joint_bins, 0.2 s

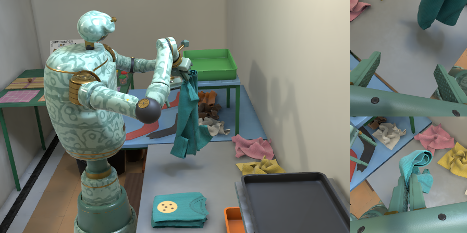R joints 84 38 -51 118 117 -101 49, 440 -69 482, 33 56 -76, 86 -51 1, 5. L joints 34 62 -37 130 97 -80 15, 395 193 264, 29 -51 -81, -87 -49 0, 88. Torso joints 426. Base. Camera 417 -1736 1027, -2 92 -40, 100 0 -5

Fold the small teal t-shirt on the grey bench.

128 128 128 128 128 128 128 10 128 128 128 128 128 128 128 204 128 128 128 128
